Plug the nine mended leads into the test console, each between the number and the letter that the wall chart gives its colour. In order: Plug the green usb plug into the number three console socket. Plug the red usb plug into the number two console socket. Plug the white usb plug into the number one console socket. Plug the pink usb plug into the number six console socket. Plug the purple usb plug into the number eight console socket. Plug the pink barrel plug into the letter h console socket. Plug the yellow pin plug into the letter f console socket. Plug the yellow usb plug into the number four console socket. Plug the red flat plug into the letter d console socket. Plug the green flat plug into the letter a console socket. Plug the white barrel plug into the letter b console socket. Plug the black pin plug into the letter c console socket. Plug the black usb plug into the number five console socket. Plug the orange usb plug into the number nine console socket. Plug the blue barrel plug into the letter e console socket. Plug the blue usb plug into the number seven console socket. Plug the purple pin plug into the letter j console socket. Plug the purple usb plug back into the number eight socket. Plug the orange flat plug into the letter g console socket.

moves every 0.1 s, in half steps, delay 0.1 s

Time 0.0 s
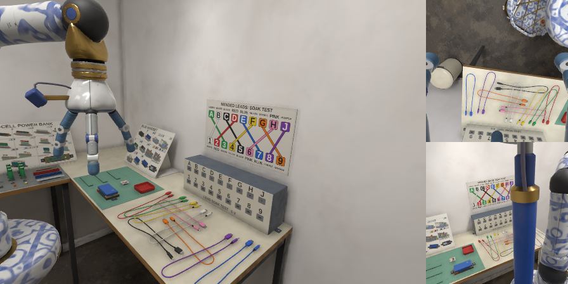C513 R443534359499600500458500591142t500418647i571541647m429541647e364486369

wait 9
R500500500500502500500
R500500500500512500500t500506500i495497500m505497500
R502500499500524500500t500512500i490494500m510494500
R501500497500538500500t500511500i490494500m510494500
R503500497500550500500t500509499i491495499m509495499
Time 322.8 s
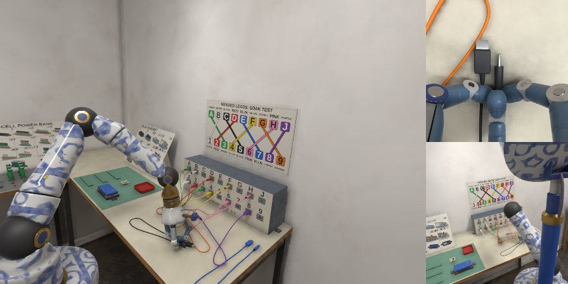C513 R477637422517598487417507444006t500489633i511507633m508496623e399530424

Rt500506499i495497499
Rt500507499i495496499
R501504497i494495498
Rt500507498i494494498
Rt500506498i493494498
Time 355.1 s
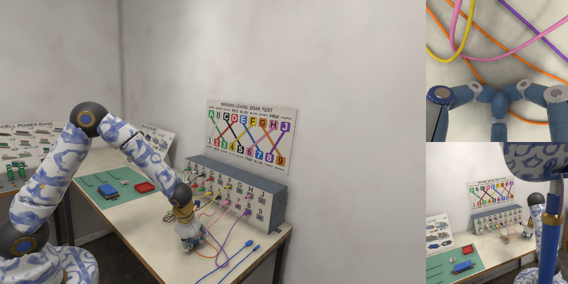C513 R490636423514594532567514427002t500491635i511508636m505500627e421522397

R497486503
R493468509
R484450521500496500500
R477438530501490502500
R467440544500484504500
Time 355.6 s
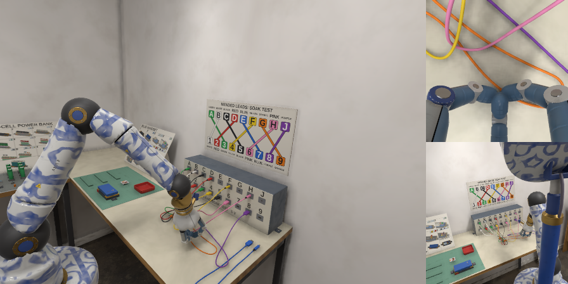C513 R487626427513594532570515430002t500492635i511508636m505501627e414519395

R460450558500476504500t500510493i489492491m498498501
R458468571500470504500t500506496i493494494m495500504
R466482575501470504500
R478496566501474502500i493494494
R487502550501480502500m495499504
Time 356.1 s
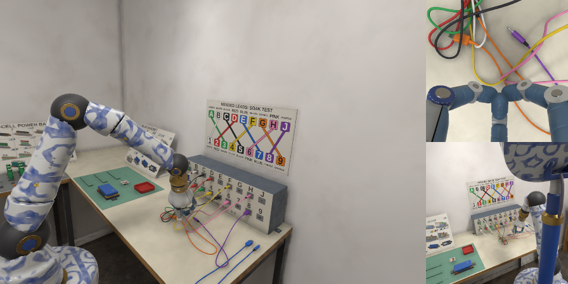C513 R477619444502594534584516448002t500492635i511508636m504501627e411518397

R491504533501486502500
R495504521502490499500
hold
hold
R500500500
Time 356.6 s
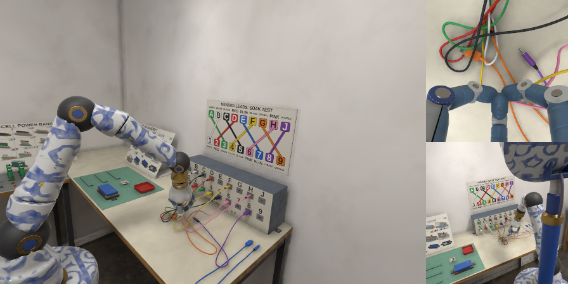C513 R476619449500594534588517455002t500492635i511508636m504501627e412519399

hold
R501500502500498500500
R503502503497486497500
R506504504495474493500
R508506505497468491500
R507504506497468491500
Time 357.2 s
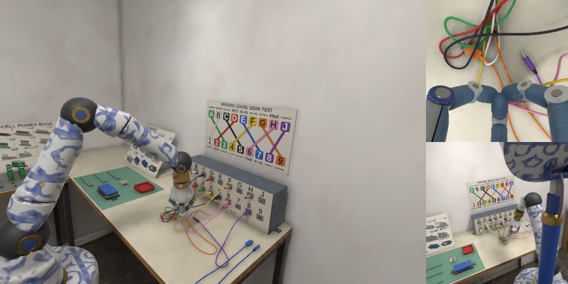C513 R477620450498595532594512469002t500492635i511508636m504501627e414521401

R507504506497468491500
R507506506497468491500
R507506506498468490500
R507504506498468490500
R507504506498468490500
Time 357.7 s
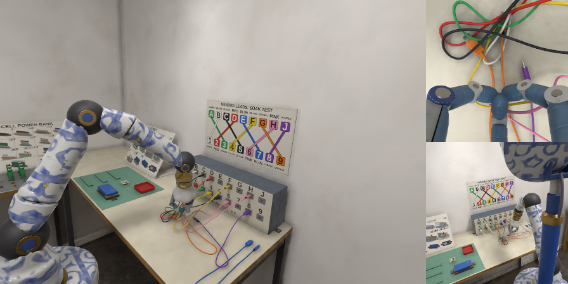C513 R479622452498596529600503499002t500492635i511508636m504501627e416522402

R507510506501472491500
R504536505500482494500
R503560501
R502556499t500508495i491493493m498498503
R502536495t500510493i488491490m501496500
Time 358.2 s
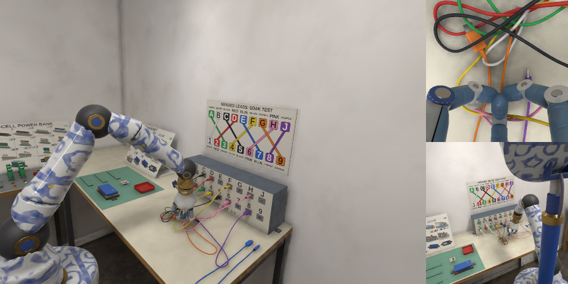C513 R480632452498596528599499513002t500492635i511508636m504501627e421526405

R500520496t500512492i486490489m502495499
R500512500
R500506500
R500502500
hold
